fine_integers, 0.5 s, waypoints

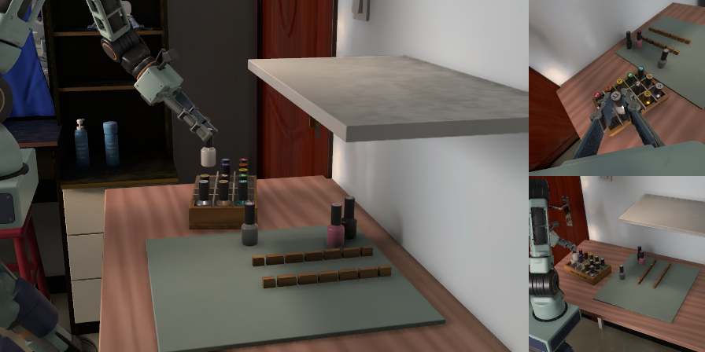R 469 193 183, 63 -38 -67, -51 -86 1, 20. Base. Camera 290 -1277 536, 20 93 -30, 98 -21 0
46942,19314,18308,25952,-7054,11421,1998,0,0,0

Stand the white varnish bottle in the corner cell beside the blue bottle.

47372,23930,15729,26426,-6129,11803,1239,-2,-1,-1
